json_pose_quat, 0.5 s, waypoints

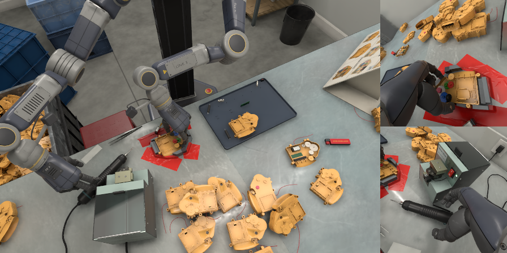R 562 -435 82, -23 20 -95, 85 51 -10, 60, tips 15 10 124, 23 84 125, 6 85 125, -10 40 66, -21 39 60. L 492 -143 26, 2 -5 -100, -80 -60 1, 40, tips 14 -9 124, 15 -83 125, 6 -45 63, -10 -43 56, -22 -42 51. Base. Camera 883 -178 738, -50 11 -86, 28 96 -4
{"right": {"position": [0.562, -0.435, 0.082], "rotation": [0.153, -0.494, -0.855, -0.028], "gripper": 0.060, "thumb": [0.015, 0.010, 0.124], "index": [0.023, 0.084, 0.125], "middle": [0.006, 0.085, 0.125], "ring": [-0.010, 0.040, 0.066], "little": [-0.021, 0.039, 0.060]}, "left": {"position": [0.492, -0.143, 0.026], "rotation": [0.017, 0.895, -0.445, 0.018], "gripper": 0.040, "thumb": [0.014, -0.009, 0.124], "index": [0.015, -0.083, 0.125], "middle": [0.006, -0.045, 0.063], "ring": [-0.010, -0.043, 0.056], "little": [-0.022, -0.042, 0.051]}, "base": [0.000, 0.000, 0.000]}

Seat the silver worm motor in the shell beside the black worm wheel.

{"right": {"rotation": [0.155, -0.491, -0.857, -0.027], "index": [0.024, 0.085, 0.126], "little": [-0.021, 0.040, 0.059]}, "left": {"position": [0.492, -0.144, 0.026], "rotation": [0.012, 0.896, -0.444, 0.015], "gripper": 0.046, "thumb": [0.016, -0.006, 0.124], "index": [0.015, -0.088, 0.125], "middle": [0.006, -0.045, 0.065], "ring": [-0.010, -0.042, 0.058], "little": [-0.022, -0.041, 0.052]}}
